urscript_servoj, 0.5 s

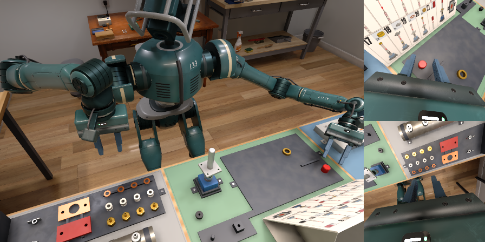R joints 139 53 -112 100 -61 106 48, 403 -286 1097, -1 -5 -100, -7 -100 5, 36. L joints 35 56 -6 65 -85 88 -68, 531 463 877, 44 -61 -66, -82 -57 -1, 44. Torso joints 304. Base. Camera 821 -240 1539, -69 25 -68, 34 94 0
servoj([2.4291, 0.9311, -1.9546, 1.7452, -1.0626, 1.8488, 0.8447]) # right
rq_move(173) # right
servoj([0.6089, 0.9800, -0.0961, 1.1432, -1.4835, 1.5292, -1.1816]) # left
rq_move(152) # left
set_torso([0.304])
set_base([0.000, 0.000, 0.0000])

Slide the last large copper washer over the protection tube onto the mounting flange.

servoj([0.6089, 0.9796, -0.0961, 1.1421, -1.4837, 1.5286, -1.1826]) # left
set_base([0.009, 0.003, 0.0000])
